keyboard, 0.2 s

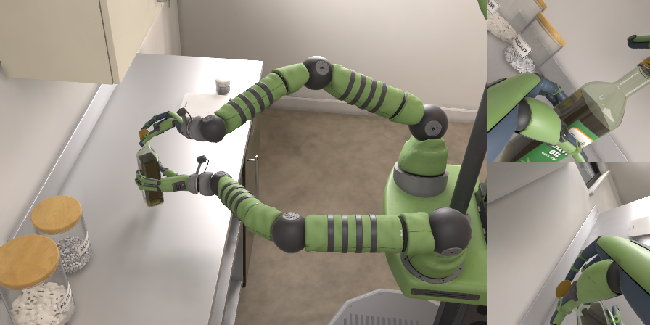R -308 1117 1453, -89 45 -9, -10 0 100, 33, tips 16 6 146, 15 74 144, 6 35 79. L -306 1269 1470, -68 14 72, 73 0 69, 64, tips 15 -5 147, 24 -83 145, 6 -85 145. Camera 1400, 0 64 76, 100 0 0

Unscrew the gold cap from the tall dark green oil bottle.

R> a1 e6 l1 x1 L> x15
